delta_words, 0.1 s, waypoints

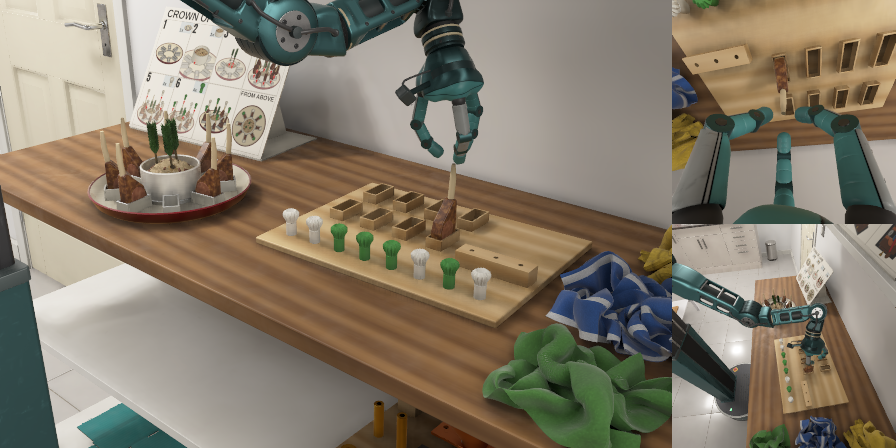R 177 389 1180, 13 98 12, -20 -9 98, 31, tips 0 -24 153, 21 12 153, -21 12 153. Base. Camera 1415, 0 40 92, 100 1 0

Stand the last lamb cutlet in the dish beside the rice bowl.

R down 34 near 1 tipaway 0 close 12t500506500i495497500m506496500 B500500500
